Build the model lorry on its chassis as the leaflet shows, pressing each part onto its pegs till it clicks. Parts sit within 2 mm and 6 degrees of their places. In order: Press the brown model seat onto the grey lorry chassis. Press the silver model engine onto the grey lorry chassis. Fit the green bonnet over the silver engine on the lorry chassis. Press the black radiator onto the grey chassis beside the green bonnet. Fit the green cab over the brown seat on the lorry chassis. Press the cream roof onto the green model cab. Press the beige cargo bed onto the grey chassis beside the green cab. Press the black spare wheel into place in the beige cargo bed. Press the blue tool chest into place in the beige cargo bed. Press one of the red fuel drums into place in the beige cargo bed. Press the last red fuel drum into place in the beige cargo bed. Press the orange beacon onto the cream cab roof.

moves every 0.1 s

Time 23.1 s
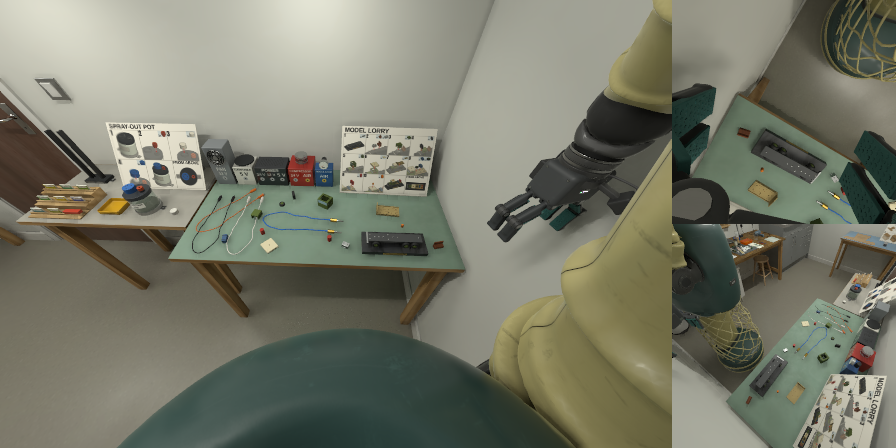C549 R598590320499600500403499476112e525454266

hold
B500500503
B500500510
B500500521
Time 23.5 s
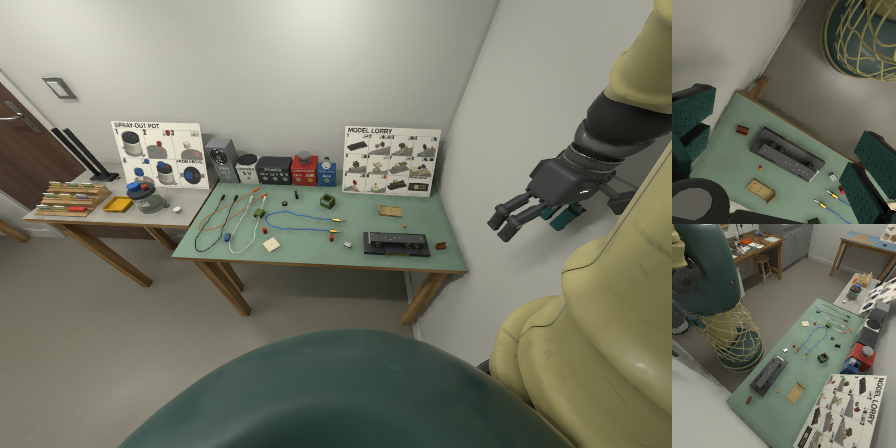C549 R598590320499600500403499476112e525454266

B500500532
R498500501 B500500541
B500500550
B500500557
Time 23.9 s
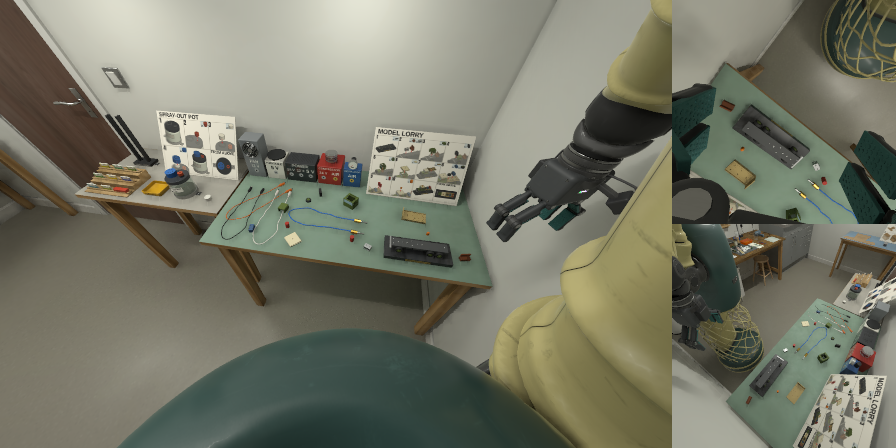C549 R597590320499600500403499476112e526454266

B500500565
R499499500 B500500571
B500500575
B500500578
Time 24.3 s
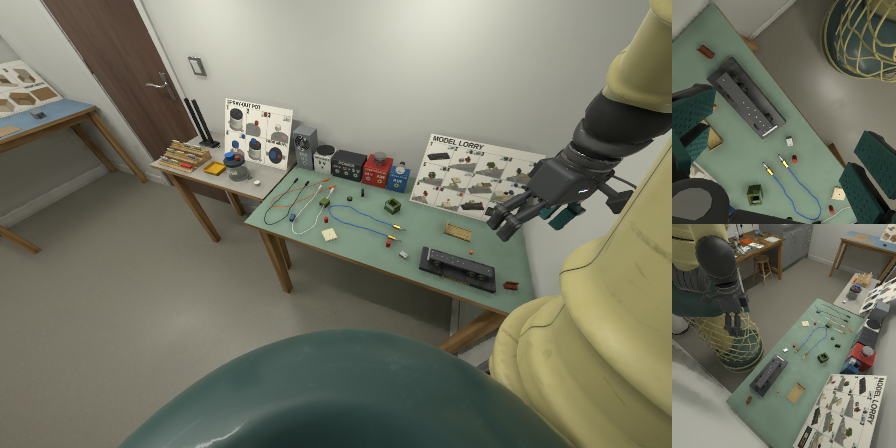C549 R597590321499600500403499476112e524454266

R499500500 B500500578
B500500579
B500500577
B500500574
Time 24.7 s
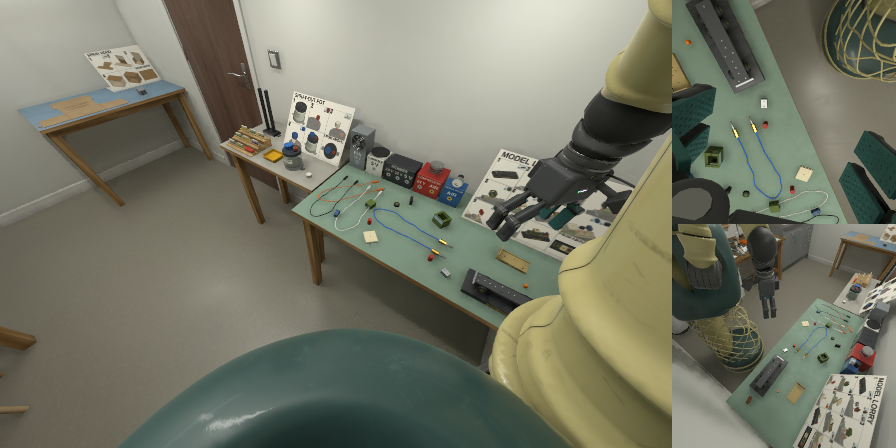C549 R597590321499600500403499476112e526454266

B500500570
B500500564
B500500557
B500500549
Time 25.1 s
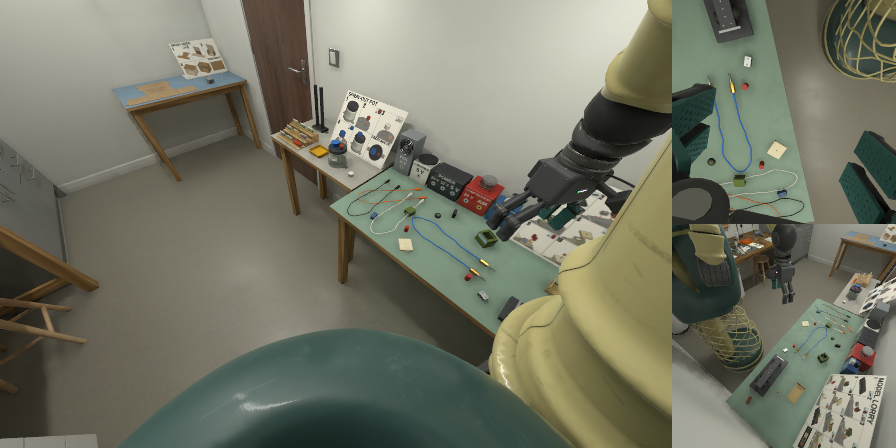C549 R597590321500600500403499476112e525454266

R501500499 B500500540
B500500530
B500500520
B500500510
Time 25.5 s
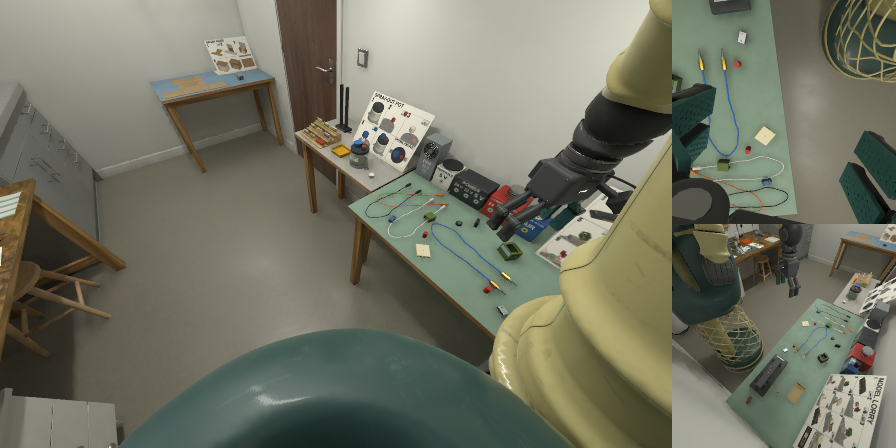C549 R597590320500600500403500476112e525454266

R501499499 B503500503
B509500499
B516500499
R499501502 B524500499
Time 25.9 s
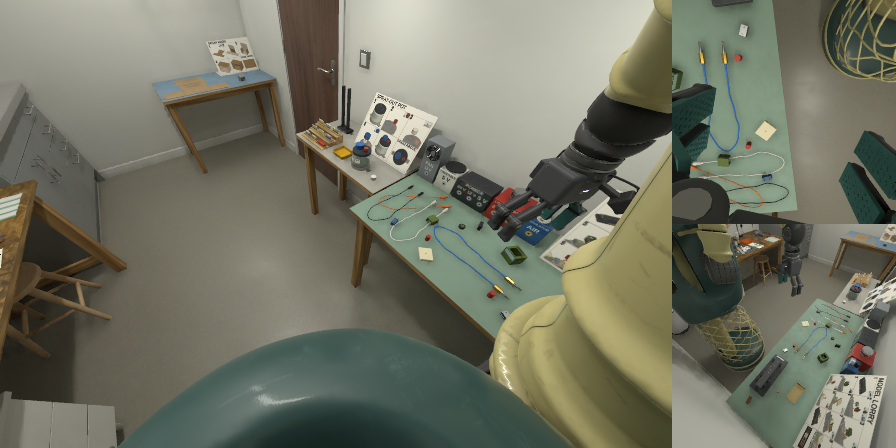C549 R598590320499600500403499476112e525454265

B532500499
B540500500
B546500500
B551500499
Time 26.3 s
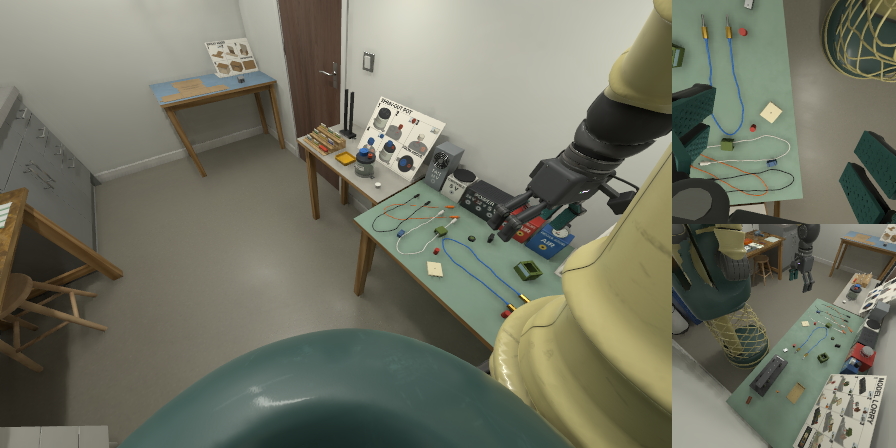C549 R598590320499600500403499476112e525454266

B557500500
B562500500
B566500500
B567500500
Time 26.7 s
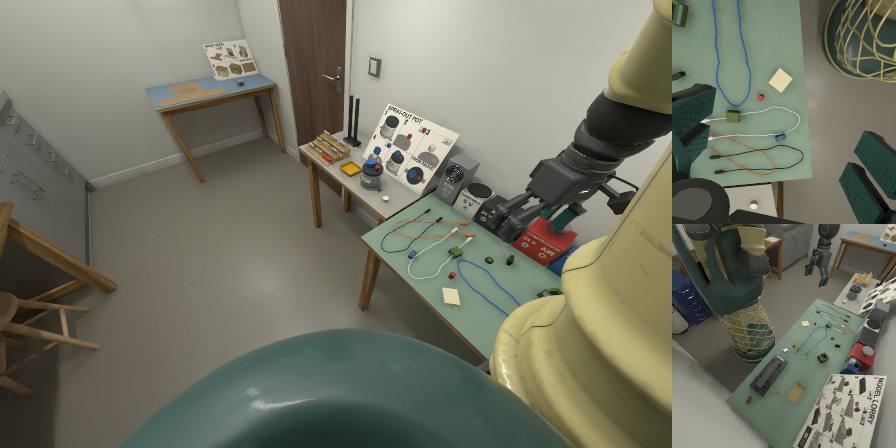C549 R598590320499600500403499476112e526454262

B570500499
B570500499
B571500500
B569500500
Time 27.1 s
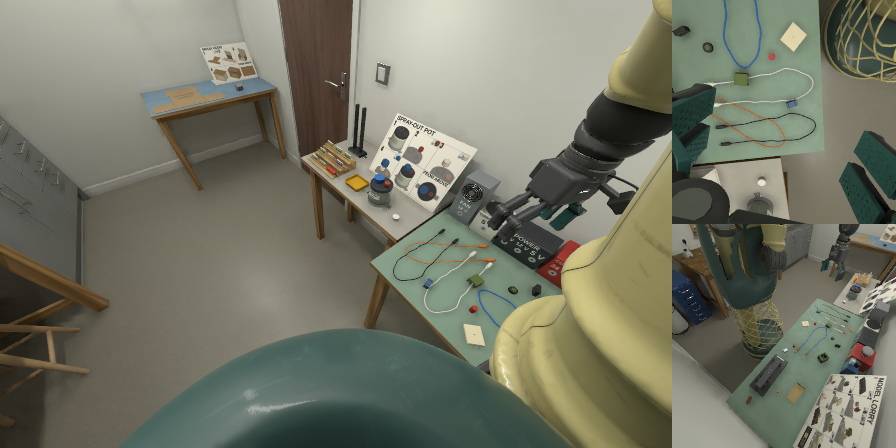C549 R598590320499600500403499476112e526454262

B568500500
B564500500
B561500500
B556500500
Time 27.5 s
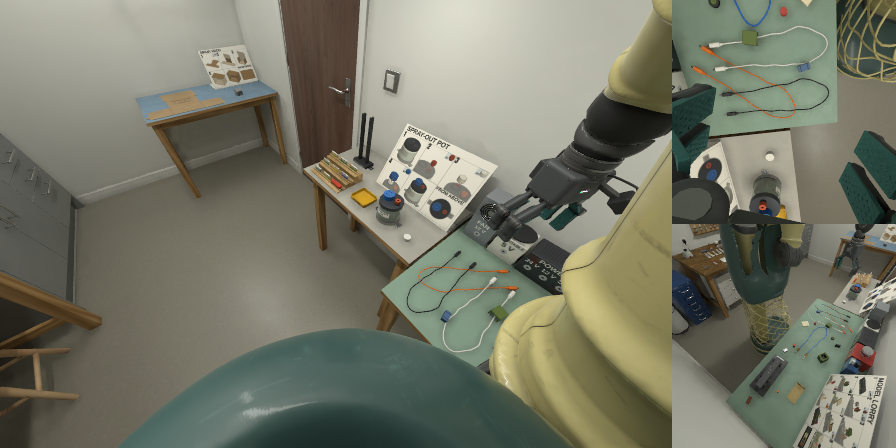C549 R598590320499600500403499476112e526454263

B550500500
B544500500
B537500500
B531500500
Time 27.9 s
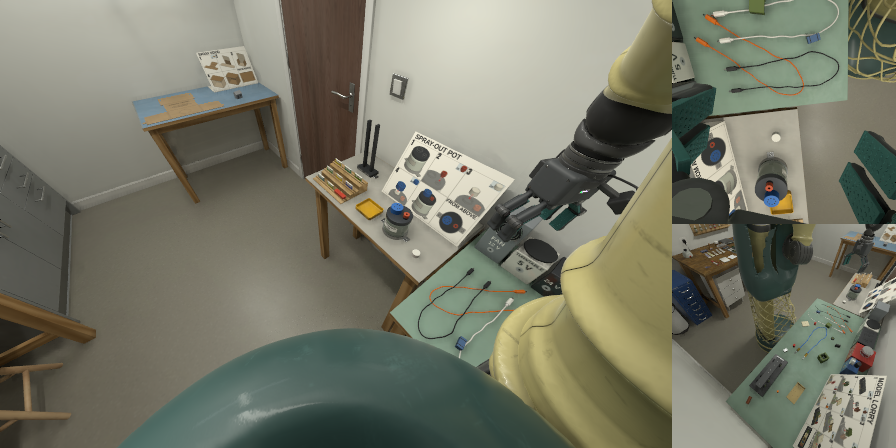C549 R598590320499600500403499476112e525454264

B523500500
B514500500
B507500499
B502500497
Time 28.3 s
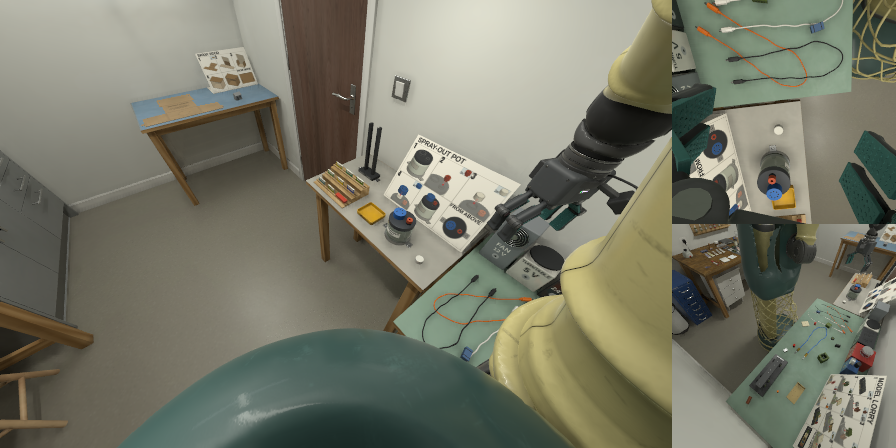C549 R598590320499600500403499476112e525454266

B499500493
B499500488
B500500482
B500500476
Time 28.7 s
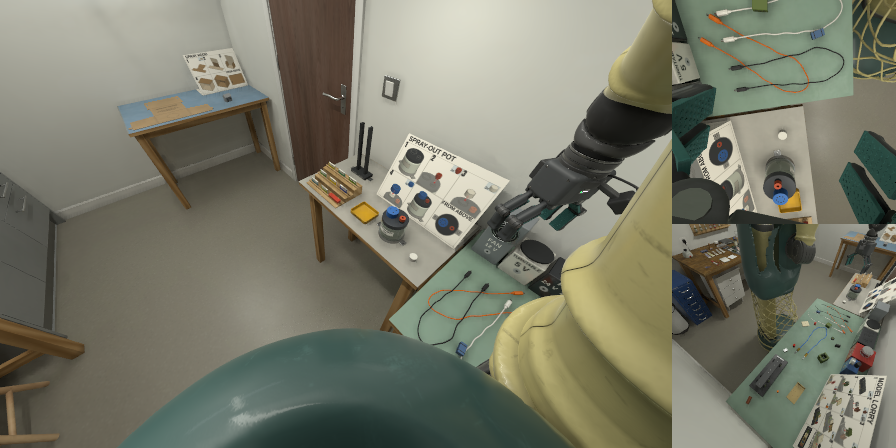C549 R598590320499600500403499476112e524454266

R500500499 B499500470
B499500464
B500500459
B500500454
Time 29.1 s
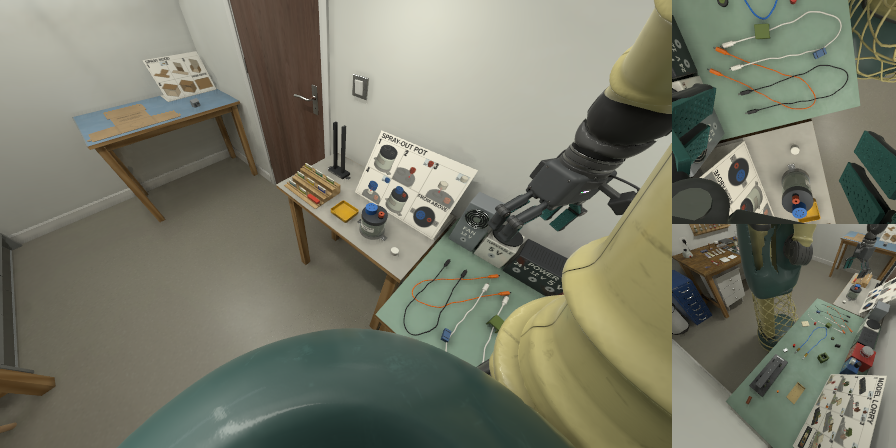C549 R598590320499600500403499476112e524454267

R500500500 B500500450
B500500445
B500500440
B500500436
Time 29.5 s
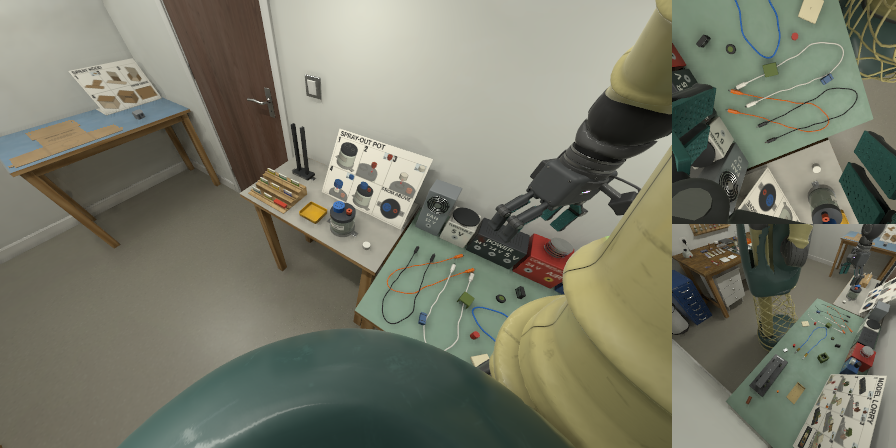C549 R598590320499600500403499476112e524454267

R500500500 B500500433
B500500429
B500500427
B500500424
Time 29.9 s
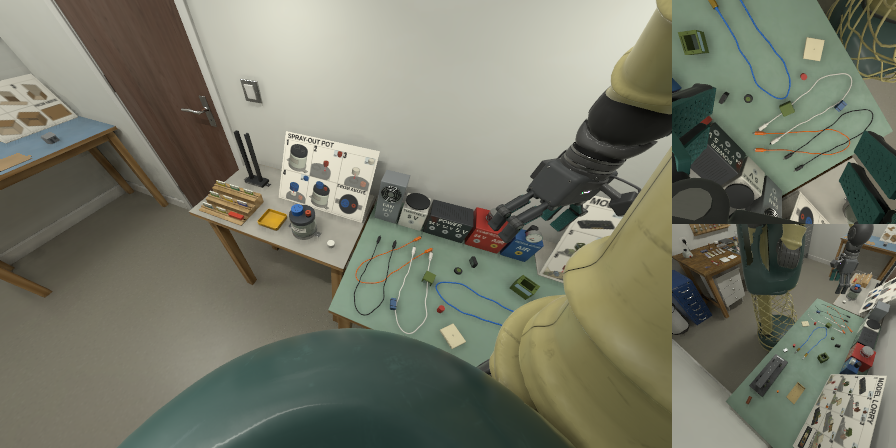C549 R598590320499600500403499476112e524454267

B500500421
B500500419
R500499499 B500500418
B500500416
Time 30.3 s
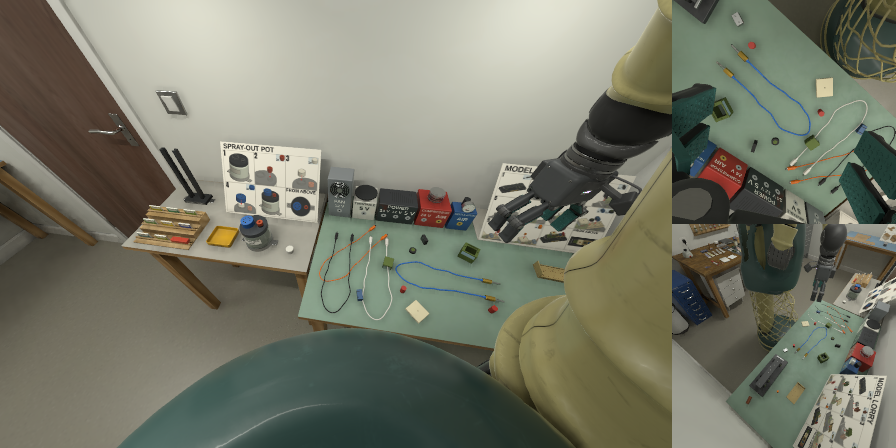C549 R598590320499600500403499476112e523454267

B500500415
R500500500 B500500415
B500500416
B500500416
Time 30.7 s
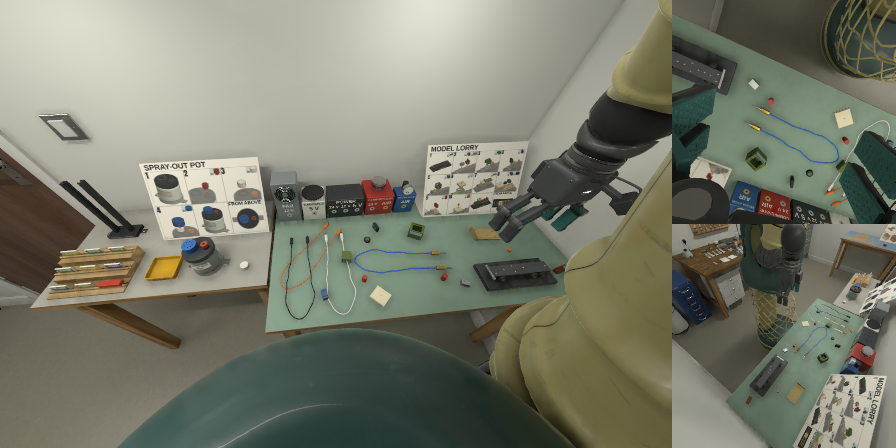C549 R598590320499600500403499476112e525454266

B500500417
B500500417
B500500419
B500500422
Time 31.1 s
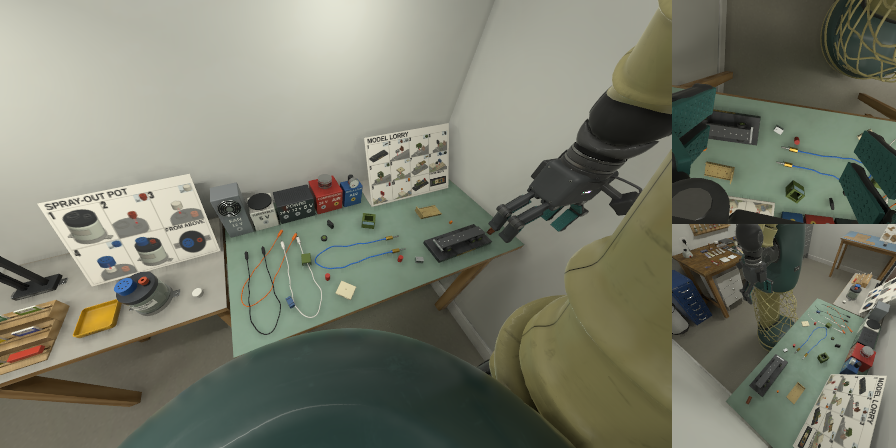C549 R598590320499600500403499476112e525454266

B500500424
B500500426
B500500429
B500500433
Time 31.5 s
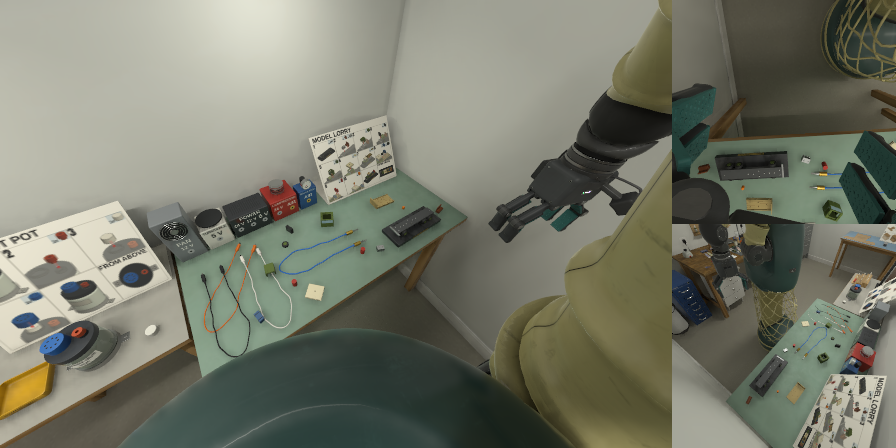C549 R598590320499600500403499476112e524454267

B500500437
B500500440
R499500500 B500500445
B500500450
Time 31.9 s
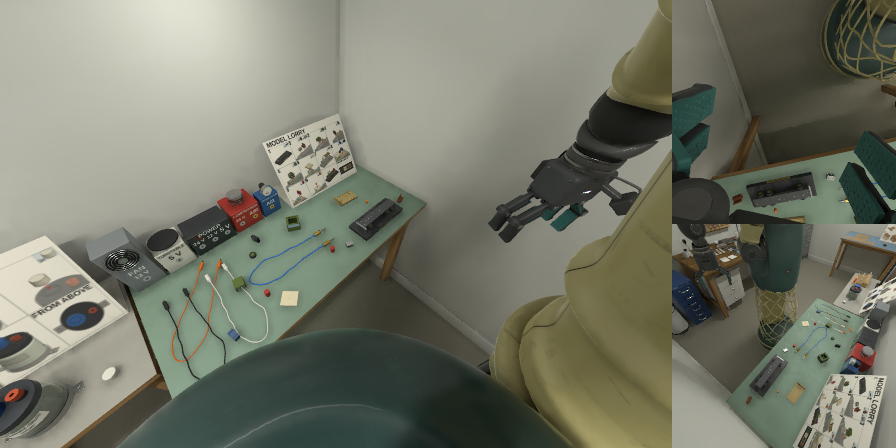C549 R598590320499600500403499476112e524454266

B500500455
B500500460
R499499500 B500500464
B500500470
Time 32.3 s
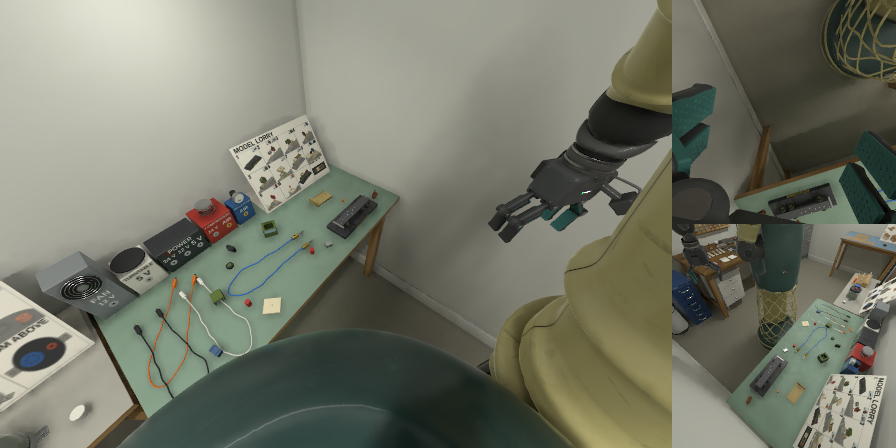C549 R598590320499600500403499476112e524454266

B500500475
R499500501 B500500481
B500500488
B500500493
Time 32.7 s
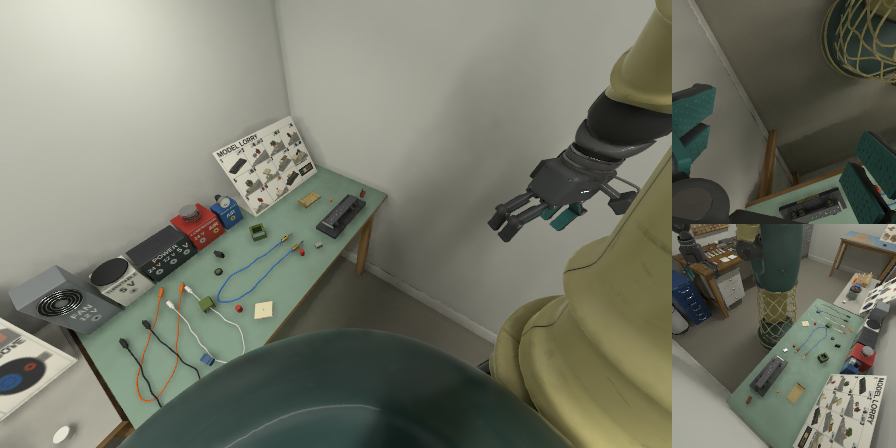C549 R598590320499600500403499476112e525454266

R499500500
hold
hold
hold
R499501502
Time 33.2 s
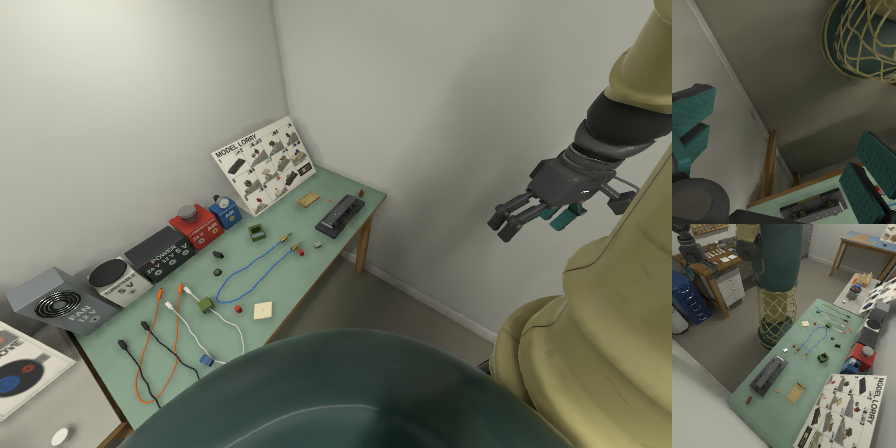C549 R598590320499600500403499476112e525454266

R499503506500501500500
R498505510501502500500
R497508515501503500500e509500509
R496510519501504500500e513500512
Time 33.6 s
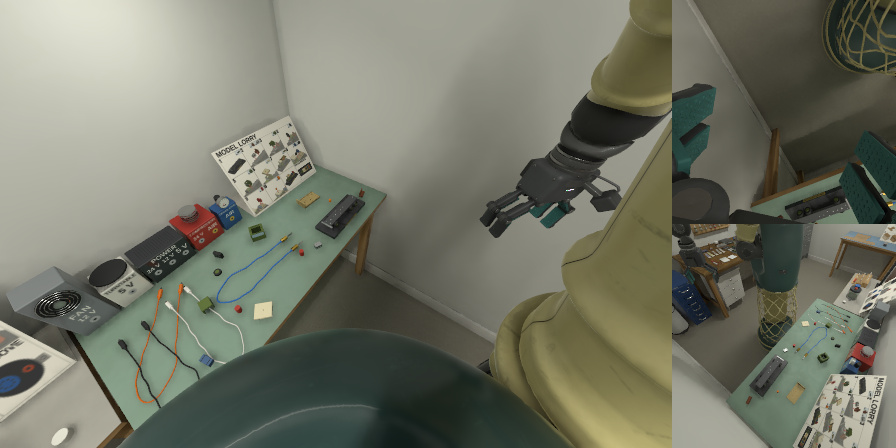C549 R597593326499600501402500480112e527454270

R495513523501504500500e514501516
R492516526502505501500e515501519
R489518530503506501500e517502521
R487521533503508502500e520503523
